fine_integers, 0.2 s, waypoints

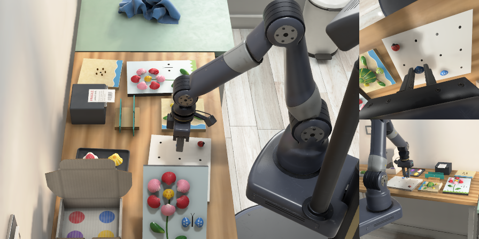R 385 182 874, 4 1 -100, -47 89 -1, 26. Camera -189 1253 2230, 33 -61 -72, -86 -51 4
38476,18191,87434,-7442,30146,-30,2610

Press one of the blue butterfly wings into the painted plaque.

42875,12701,91280,-4509,28694,515,1606
